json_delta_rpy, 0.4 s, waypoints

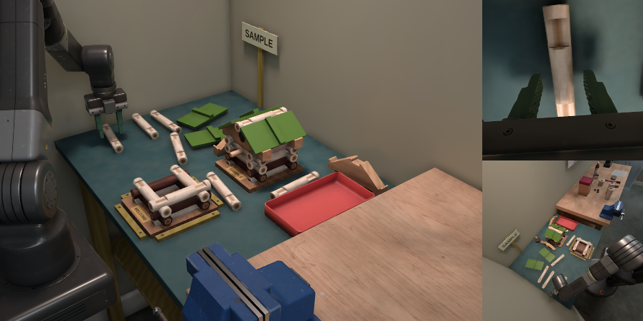R 416 394 35, 0 1 -100, 98 -18 0, 47. Base. Camera -93 -884 743, 52 67 -52, 79 -62 -1

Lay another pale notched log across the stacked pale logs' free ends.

{"arm": {"position": {"x": -0.1, "y": 0.7, "z": -18.0}, "rotation": {"roll": 0.1, "pitch": -0.1, "yaw": 0.0}}, "base": {"forward": -0.1, "left": 0.1, "turn_left": 0.0}}
